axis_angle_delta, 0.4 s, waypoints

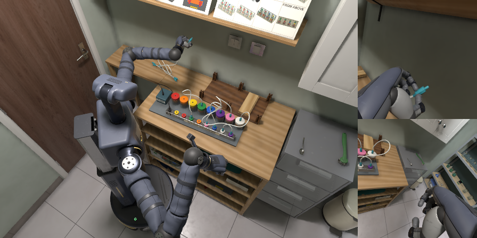R 423 -325 1228, 0 0 -100, 100 0 0, 15, tips 17 26 106, 17 68 108, 6 43 74, -10 40 66, -21 39 59. L 558 550 1243, 82 34 -46, 28 -94 -20, 2, tips 19 -34 106, 18 -57 108, 7 -45 63, -10 -44 55, -22 -42 50. Base. Camera 194 -706 2204, 12 57 -81, 97 -24 -3

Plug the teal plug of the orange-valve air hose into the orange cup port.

right position: 0.0 0.0 0.0; gripper: 1.5; thumb: 0.0 0.0 0.0; index: 0.0 0.0 0.0; middle: -0.1 0.0 0.0; ring: 0.0 0.0 0.0; little: 0.0 0.0 0.0
left position: 0.3 -0.2 0.0; rotation: -0.01 0.12 -0.99 0.3; gripper: 0.0; thumb: 0.1 -0.7 -0.3; index: 0.2 0.8 -0.5; middle: 0.0 0.0 0.0; ring: 0.0 0.0 0.0; little: 0.0 0.0 0.0
base: 0.0 0.0 0.0
